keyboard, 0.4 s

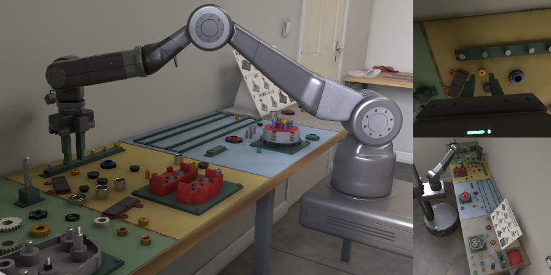R -332 385 1124, 1 100 0, 54 -1 84, 31. Base. Camera 1283, 1 27 96, 100 -3 0

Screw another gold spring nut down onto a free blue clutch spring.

> f8
